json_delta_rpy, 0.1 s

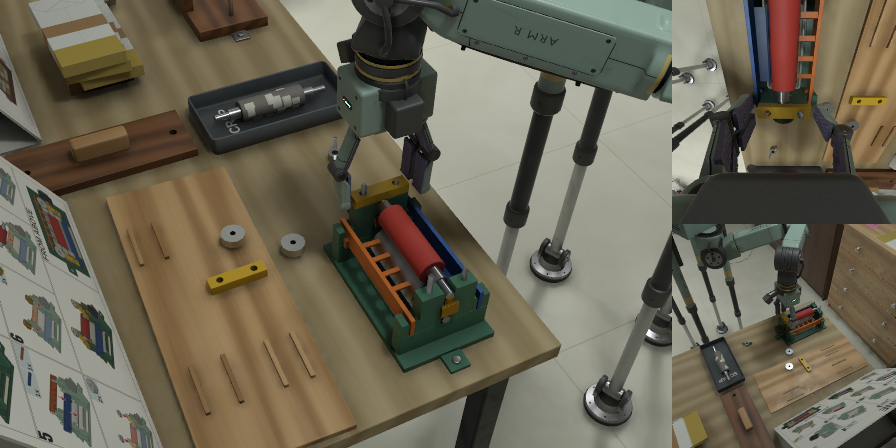R 673 -65 884, 0 1 -100, 92 -39 0, 76. Camera 1224 328 1514, -54 -44 -72, -65 76 2

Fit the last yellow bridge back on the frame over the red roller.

{"arm": {"position": {"x": 0.0, "y": 0.0, "z": 3.0}}}
